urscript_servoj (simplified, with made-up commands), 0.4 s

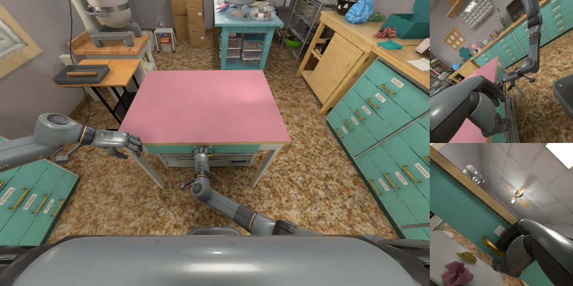R joints 9 2 -57 61 -90 -54 116, 520 78 23, 71 1 -71, 71 3 71, 26, tips 17 26 124, 25 68 125, 6 68 124, -14 68 121. L joints -1 101 -33 103 -28 50 78, 418 332 207, 3 -13 -99, -28 95 -14, 36, tips 17 -21 124, 26 -73 124, 6 -73 124, -15 -73 121. Torso joints 636. Base. Head 0 54. Camera 123 0 697, 58 0 -81, 0 -100 0
right: servoj([0.1561, 0.0411, -0.9978, 1.0598, -1.5710, -0.9463, 2.0258])
right: rq_move(186)
right: set_thumb([0.017, 0.026, 0.124])
right: set_index([0.025, 0.068, 0.125])
right: set_middle([0.006, 0.068, 0.124])
right: set_ring([-0.014, 0.068, 0.121])
left: servoj([-0.0150, 1.7706, -0.5751, 1.8029, -0.4889, 0.8751, 1.3615])
left: rq_move(160)
left: set_thumb([0.017, -0.021, 0.124])
left: set_index([0.026, -0.073, 0.124])
left: set_middle([0.006, -0.073, 0.124])
left: set_ring([-0.015, -0.073, 0.121])
set_torso([0.636])
set_base([0.000, 0.000, 0.0000])
set_head([-0.0009, 0.9485])

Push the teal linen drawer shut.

right: servoj([0.1132, 0.0594, -0.9966, 1.1572, -1.5553, -0.9479, 1.9523])
right: rq_move(183)
right: set_thumb([0.017, 0.025, 0.124])
right: set_index([0.026, 0.068, 0.125])
right: set_ring([-0.014, 0.069, 0.121])
left: servoj([-0.0155, 1.7715, -0.5746, 1.8035, -0.4883, 0.8748, 1.3612])
left: rq_move(154)
left: set_thumb([0.017, -0.019, 0.123])
left: set_index([0.026, -0.075, 0.124])
left: set_middle([0.006, -0.074, 0.124])
left: set_ring([-0.015, -0.074, 0.121])
set_head([-0.0009, 0.9456])
